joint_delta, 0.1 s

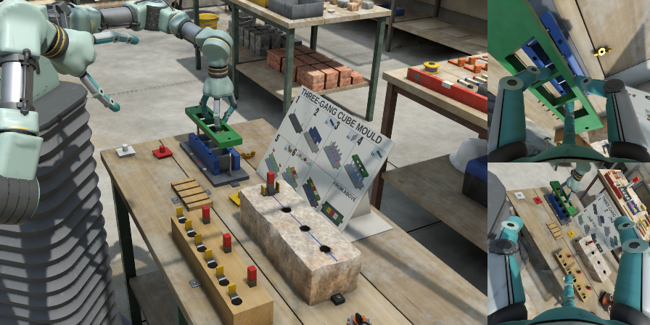R joints 69 35 -19 136 -114 110 -107, 359 -67 466, 19 79 -58, 97 -23 2, 142, tips 0 -82 147, 71 41 147, -71 41 147. L joints 79 70 -90 101 -125 96 43, 445 431 141, 0 0 -100, 76 65 0, 49, tips 0 18 144, 35 -18 146, -35 -19 146. Torso joints 455. Base. Camera 881 -1011 831, -21 85 -49, 97 24 0

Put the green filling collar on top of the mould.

R500501501501501500500500 L490499500498499489505485t500483491i453516474m547517474 B500500500
